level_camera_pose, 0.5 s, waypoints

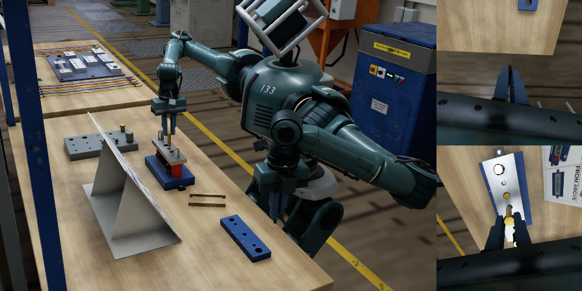R -145 638 1426, 0 100 0, -89 0 -45, 17. L 153 570 847, 0 100 1, 96 0 28, 5. Base. Camera 809, 2 43 90, 100 -4 0
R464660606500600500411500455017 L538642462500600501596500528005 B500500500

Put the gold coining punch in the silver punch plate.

R464663607499600499411498454000 L538642462500600501596500528000
